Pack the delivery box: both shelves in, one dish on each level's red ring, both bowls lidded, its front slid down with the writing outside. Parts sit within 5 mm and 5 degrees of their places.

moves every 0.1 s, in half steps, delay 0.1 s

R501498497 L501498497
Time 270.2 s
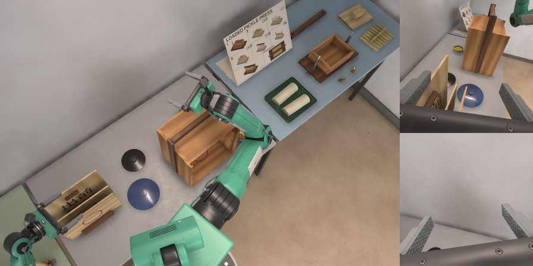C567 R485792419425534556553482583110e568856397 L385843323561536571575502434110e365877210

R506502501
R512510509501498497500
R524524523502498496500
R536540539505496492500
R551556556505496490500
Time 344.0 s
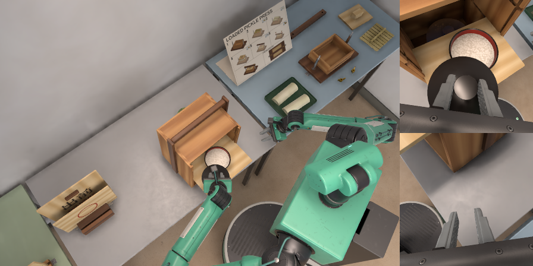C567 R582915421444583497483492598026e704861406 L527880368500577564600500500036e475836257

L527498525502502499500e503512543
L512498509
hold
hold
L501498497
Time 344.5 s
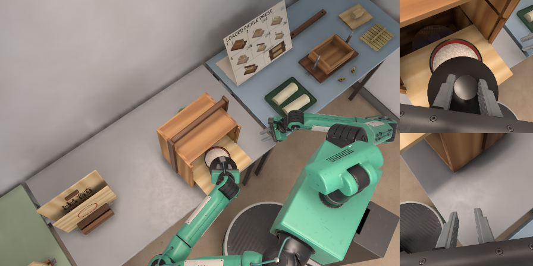C567 R582915421444583497483492598026e704862406 L531880372501577564600500499036e475838262

hold
hold
L499500498
hold
L499500498
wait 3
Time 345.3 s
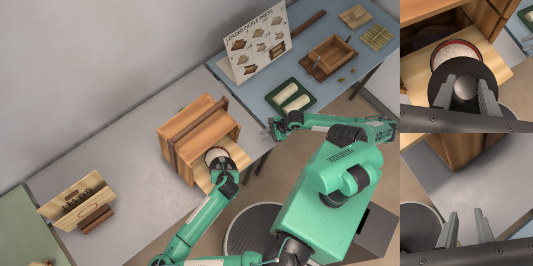C567 R582916421444583497483492598026e704862406 L530880372501577564600500499036e475838262

L501500502
L499502506
L495506515
L493508523
L491510531
L489512535
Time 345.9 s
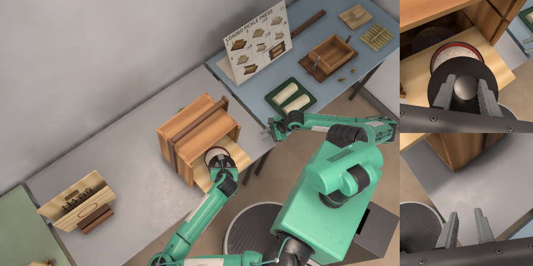C567 R582915421444583497483492598026e704862406 L529882377501577564600500499036e475839266

L488514538
L489514535
L490512530
L493512523
L495512515
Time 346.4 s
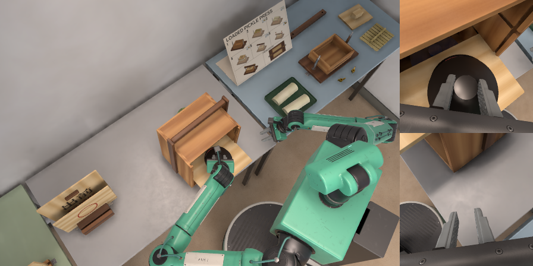C567 R582916421444583497483492598026e704862406 L526886386501577564600500499036e477841272

L497512507e501500509
L498510501
L499508498
L501506497
L501504497500500500520
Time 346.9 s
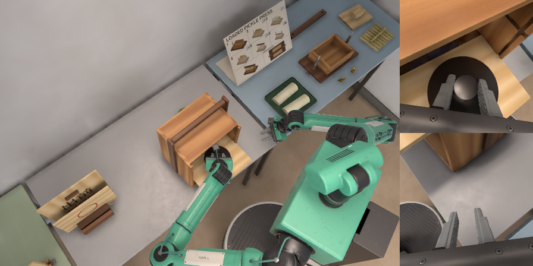C567 R582915421444583497483492598026e704862406 L525889388501576564600500499036e477841273

hold
hold
hold
hold
hold
R502496492494502499500 L502494492
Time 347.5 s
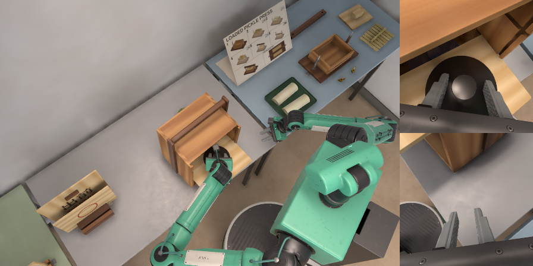C567 R582916421444583497483493598026e704862406 L525889388501577564600500499056e477841273

R504492483487502494500 L502488487
R507488470473502491500 L502474480
R513484457461504486500 L500464474
R517478447447504483500 L500460469
R519474439438504479500 L500462469
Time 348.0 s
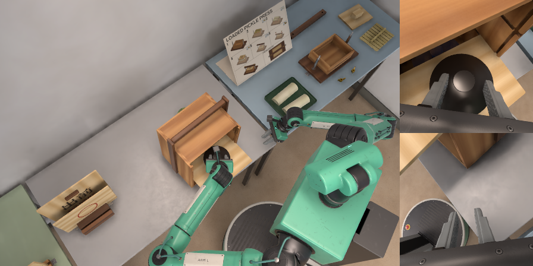C567 R584913413452584474486522597026e702860412 L525883383501577564600500499056e475838269

R519472435433506478500 L501470476
R519470435429506476500 L499480484
R517468436427506477500 L502490492e497490499
R518464437427506477500 Le497490502
R518464437426506475500
